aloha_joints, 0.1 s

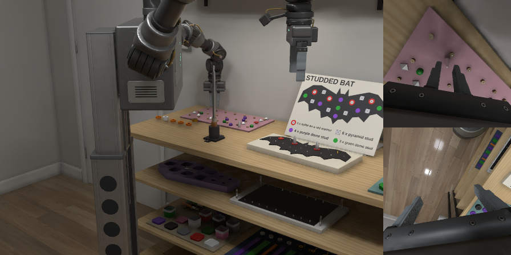R joints -27 142 34 98 -77 44 131, 477 -416 450, 0 0 -100, 0 100 0, 110. L joints 81 86 -121 53 -56 22 -34, 245 816 54, 0 0 -100, 99 -14 0, 24. Torso joints 781. Base. Camera 286 -1647 679, -6 95 -29, 100 6 -2
[1.410, 1.502, -2.106, 0.922, -0.980, 0.391, -0.598, 0.22, -0.468, 2.481, 0.591, 1.707, -1.343, 0.760, 2.284, 1.00, 0.781, 0.000, 0.000, 0.000]

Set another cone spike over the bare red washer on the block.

[1.338, 1.475, -2.126, 0.911, -0.891, 0.432, -0.544, 0.22, -0.468, 2.481, 0.591, 1.707, -1.343, 0.760, 2.284, 1.00, 0.782, 0.000, 0.000, 0.000]
